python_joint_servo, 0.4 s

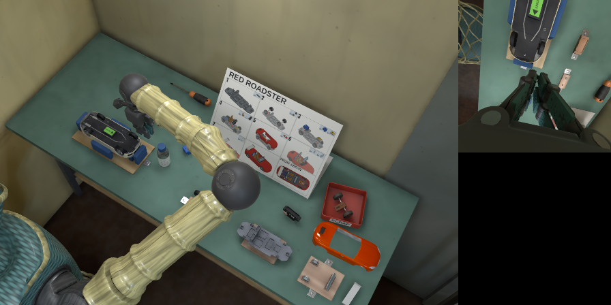R joints 126 31 64 112 117 74 -15, 647 -33 926, 1 0 -100, 100 -8 1, 7. Torso joints 459. Camera -39 -687 2355, 45 22 -87, 47 -88 1
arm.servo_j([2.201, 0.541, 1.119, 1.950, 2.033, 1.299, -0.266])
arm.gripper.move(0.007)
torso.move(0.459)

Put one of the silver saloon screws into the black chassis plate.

arm.servo_j([2.183, 0.519, 1.104, 2.032, 2.001, 1.233, -0.175])
arm.gripper.move(0.000)
